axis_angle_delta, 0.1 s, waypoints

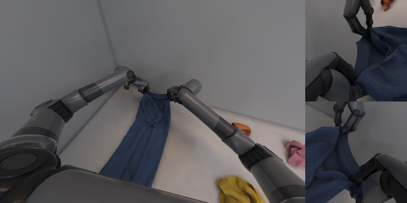R 621 -16 927, 9 -1 -100, 75 66 6, 0, tips 18 44 120, 25 61 125, 6 61 125, -13 54 121. L 647 184 928, 8 -2 -100, -47 88 -6, 0, tips 18 -45 121, 25 -60 125, 6 -59 125, -13 -52 121. Base. Head 11 49. Camera 127 16 1452, 65 13 -75, 20 -98 0

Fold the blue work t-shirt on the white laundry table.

right position: 0.1 0.0 -0.1; thumb: 0.3 2.6 -1.4; index: -0.2 -2.1 -0.9; middle: 0.0 -1.3 -0.5; ring: 0.0 0.1 0.0
left position: 0.0 -0.1 0.0; rotation: -0.42 0.61 -0.67 0.7; thumb: 0.4 -2.6 -1.5; index: -0.2 2.3 -1.1; middle: 0.0 1.1 -0.6; ring: 0.0 -0.1 0.0
base: 0.0 0.0 0.0
